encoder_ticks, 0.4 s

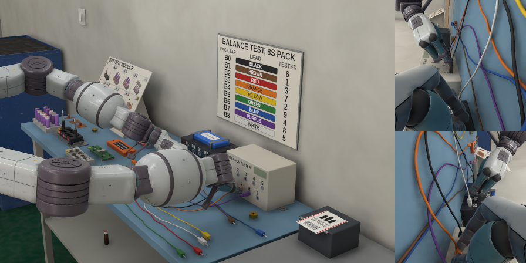R joints -59 117 86 70 150 -40 -133, 946 -482 38, 79 3 -62, 1 100 7, 0, tips 22 45 153, 24 71 155, 9 55 79. L joints 132 7 -112 74 36 -19 13, 950 -260 35, 79 -5 -62, -1 100 -9, 0, tips 17 -51 150, 30 -66 156, 9 -55 84. Torso joints 276. Base. Camera -26 -1702 763, 53 78 -32, 83 -56 0
1374,3377,3025,2844,3753,1598,536,0,22,45,153,24,71,155,9,55,79,3549,2123,773,2895,2458,1830,2192,0,17,-51,150,30,-66,156,9,-55,84,276,0,0,2048

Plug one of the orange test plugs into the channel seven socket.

1375,3375,3025,2848,3752,1598,538,0,24,67,144,28,50,146,9,55,79,3546,2125,777,2901,2452,1824,2193,7,19,-38,152,28,-78,157,8,-55,93,276,0,0,2048
